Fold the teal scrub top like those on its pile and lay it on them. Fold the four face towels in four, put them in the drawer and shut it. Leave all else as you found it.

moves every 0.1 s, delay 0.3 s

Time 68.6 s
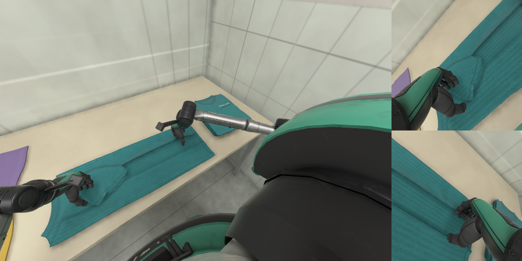C549 R477628342510598484450519585050t515515624i521579625m504579625r488580622l473582609e566580308 L402628282507599485530483406050t515486625i521420625m504421625r487420622l472418609e412597186 E466546

R458500485503503501500e463498510 L482500529504516501500
R458499485503503502500e463489514 L483500529505515501500
R459499486504504502500e463485513 L483500528505515500500
R461499486504504502500e462485510 L484500527504515500500
R463499487503503502500e462486507 L484499526503514500500
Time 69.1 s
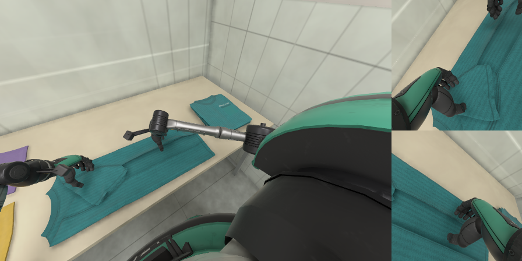C549 R454628334506599490456512589050t515515624i521579625m504579625r488580622l473582609e545583311 L392628298503599490501490401050t515486625i521420625m504421625r487420622l472418609e406593200 E466546

R464500487503503502500e463486504 L484500525503513500500
R466499488503503502500e464484502 L485499523504513501500
R468499489503502501500e466483501 L487499522504512501500
R471499490502502501500e467483499 L487499520503511500500
R474499491502502502500e471484497 L488499518503510500500
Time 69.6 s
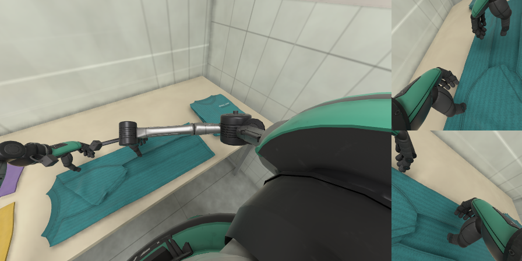C549 R433628327502600496461505592050t515515624i521579625m504579625r488580622l473582609e525575315 L383628313501600495475496403050t515486625i521420625m504421625r487420622l472418609e403586217 E466546

R477499492502502502500e475486495 L490499516503508501500
R487499495e485493496 L495500509501505501500
Re495498499
hold
hold
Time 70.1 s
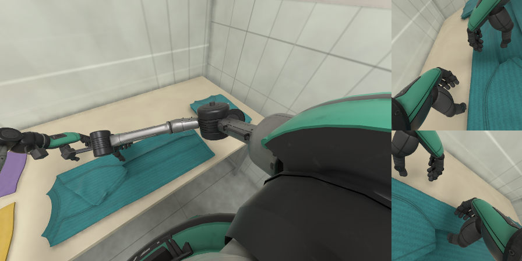C549 R418628322500600500465500594050t515515624i521579625m504579625r488580622l473582609e511567313 L377628323500600500457500410050t515486625i521420625m504421625r487420622l472418609e403577230 E466546

R500500500 L500499500
hold
B500500498
B500502491
B499504481
B499506471
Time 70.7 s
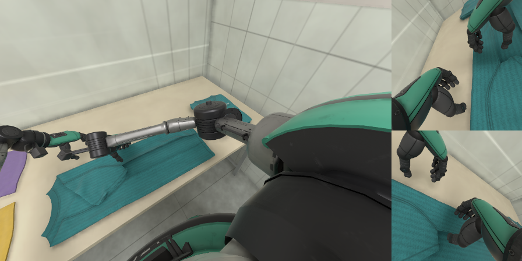C549 R418628323500600500465500594050t515515624i521579625m504579625r488580622l473582609e511567313 L377628323500600500456500410050t515486625i521420625m504421625r487420622l472418609e403577230 E466546

B500507462
B501509453
B500511445
R500500500 B500512437
B500513431
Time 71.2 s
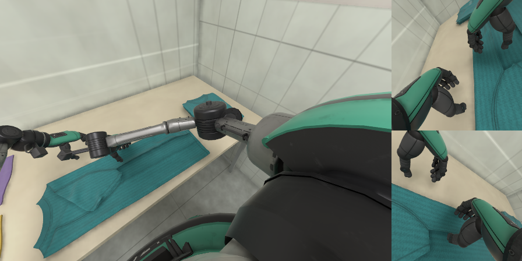C548 R418628323500600500465500594050t515515624i521579625m504579625r488580622l473582609e512567313 L377628323500600500457500410050t515486625i521420625m504421625r487420622l472418609e403577232 E466546

B500514427
L500500500 B500515423
B501515420
B501516420
B500516420
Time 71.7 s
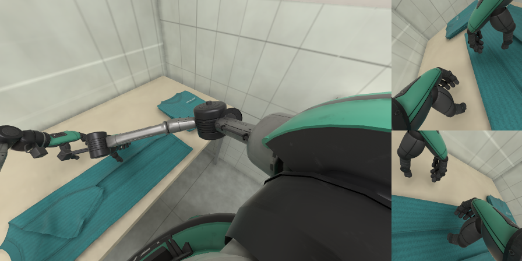C549 R418628322500600500465500594050t515515624i521579625m504579625r488580622l473582609e510567313 L377628323500600500457500410050t515486625i521420625m504421625r487420622l472418609e403577230 E466546

B500515421
B501514424
B500514429
B500513434
B500511441
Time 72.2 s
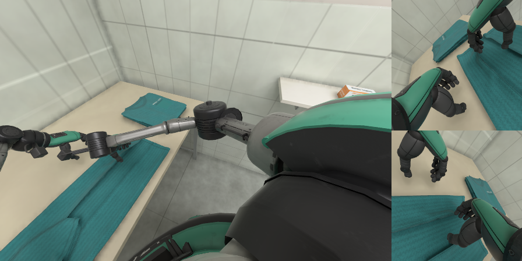C549 R418628322500600500465500594050t515515624i521579625m504579625r488580622l473582609e513567313 L377628323500600500457500410050t515486625i521420625m504421625r487420622l472418609e403577232 E466546

B500510448
B500508456
B500507465
B500505476
B500503486
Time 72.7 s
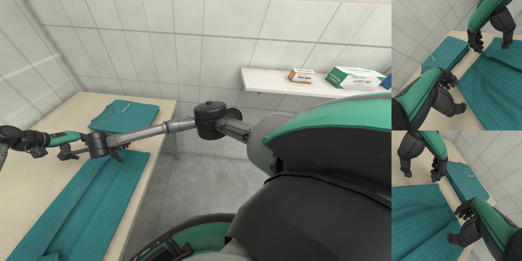C549 R418628322500600500465500594050t515515624i521579625m504579625r488580622l473582609e512567313 L377628323500600500457500410050t515486625i521420625m504421625r487420622l472418609e403577231 E466546

hold
hold
B500500500
E511501
E536502
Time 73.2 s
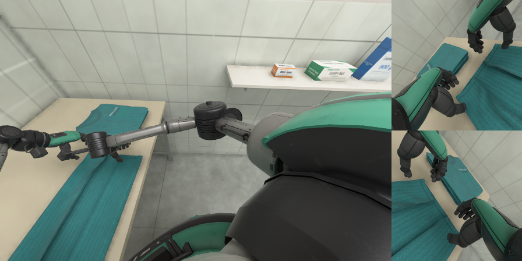C549 R418628322500600500465500594050t515515624i521579625m504579625r488580622l473582609e511567313 L377628323500600500457500410050t515486625i521420625m504421625r487420622l472418609e403577230 E466546

E570504
E602506
E623507
E628508
E617507
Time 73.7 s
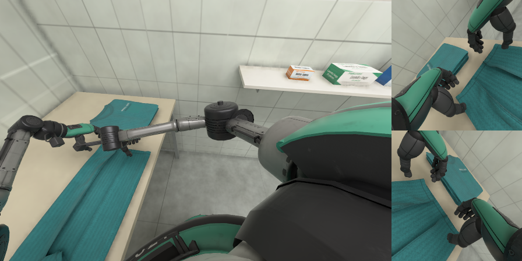C550 R444628338500600500488500599050t515515624i521579625m504579625r488580622l473582609e531567308 L404628349500600500436500423050t515486625i521420625m504421625r487420622l472418609e407577252 E479547

E592506
E556503
hold
hold
hold
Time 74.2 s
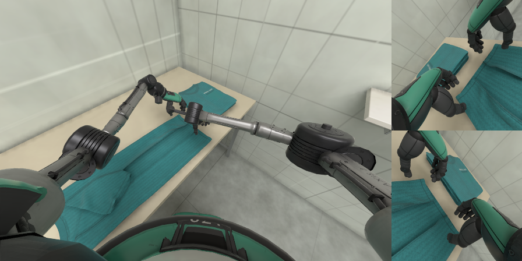C552 R512627350500600500542500591050t515515624i521579625m504579625r488580622l473582609e570566278 L483627379500600500405500467050t515486625i521420625m504421625r487420622l472418609e435576295 E511549

hold
hold
hold
R500504498 L500505499
R500509497e500498501 L501510498
R500513496e500495503 L502514497
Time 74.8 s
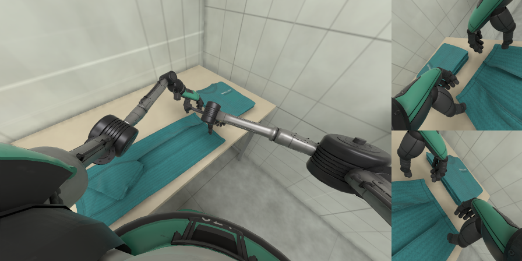C552 R519627349500600500547500588050t515515624i521579625m504579625r488580622l473582609e573566273 L492627380500600500404500473050t515486625i521420625m504421625r487420622l472418609e439575299 E514549

R500514496e499494503 L502516497
R501516496500501500500e498496503 L501518496
R501516496e498500501 L502517496
R500517495 L502518496
R500515495 L502516497
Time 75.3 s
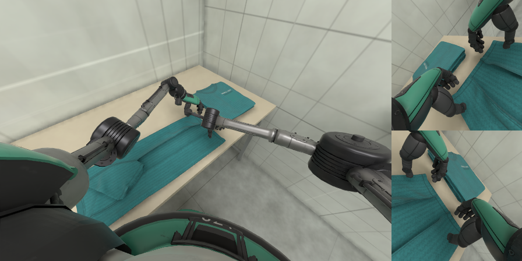C552 R519634347500600500548500588050t515515624i521579625m504579625r488580622l473582609e573564274 L492634379500600500404500473050t515486625i521420625m504421625r487420622l472418609e441577298 E514549

R500513496 L501515497
R500511497500501500500 L501512498
R500507498 L500507499
R500503498 L500504499500500500500
L500504499i501500500
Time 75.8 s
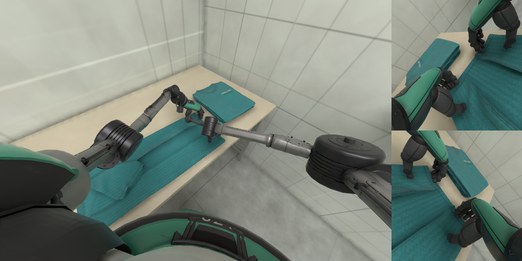C552 R519641345500600500549500587050t515515624i521580625m504579625r488580622l473582609e571567274 L493642377500600500404500473050t515486625i521421625m504421625r487420622l472418609e443579297 E514549

Rt500499500
Ri501499500 Lt501499500
hold
Rt500505500i500496500m500496500r500495500l500495500 L499504499t501495500i500504501m500504501r500505500l500506500
Ri500495500m500495500 Li500505500
R499503499i500495500m500495500r500494500l500495500 Lt500495500i500505500m500505500r500506500l500506500
Rt500504500i500495500m500495500r500494500l500495500 L498505498t500495500i500506500m500505500r500506500l500506500
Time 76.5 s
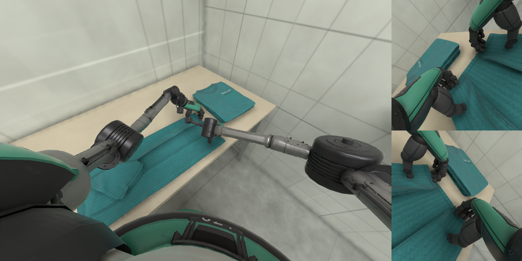C552 R519641345500600500549500587049t515515624i521579625m504579625r488579622l473581609e571567274 L493642377500600501404501473049t515486624i521422625m504422625r487422622l472420609e443579297 E514549

R499503499t500504500i500495500m500496500r500494500l500495500 Lt500495500m500505500r500506500l500506500
Rt500504500i500495500m500496500r500494500l500495500 L497504499i500505500m500505500r500506500l500506500
R499503499t500505500i500495500m500496501r500494500l500495500 Lt501495500i500506500m500505500r500506500l500505500
R499503499t500505500i500495500m500496501r500494500l500495500 L498505499t500494500i500506500m500505500r500506500l500505500
R499503499t500506500i500495500m500495500r500494500l500495500 L498505498t500494500i500506500m500505500r500506500l500505500
